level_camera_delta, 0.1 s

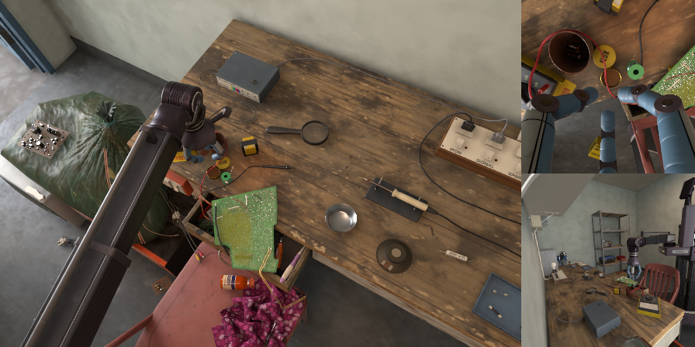R -237 951 565, 1 100 3, 9 2 -100, 27, tips 0 -22 146, 19 11 146, -18 11 146. Camera 1059, -9 88 46, 100 10 0

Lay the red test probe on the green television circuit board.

R468500473498503501492t500504499i495497499m505497499
